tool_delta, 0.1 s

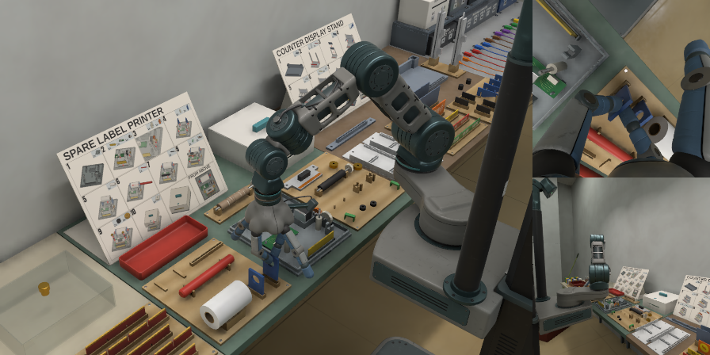R 27 1046 1171, 5 100 -5, -65 0 -76, 0, tips 0 -11 156, 110 0 149, 0 8 157, -111 0 148. Base. Camera 1130, 1 58 82, 100 -2 0

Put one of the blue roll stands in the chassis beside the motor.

R490481459500500500500t500514492i493500504m500480486r507500504 B500500500
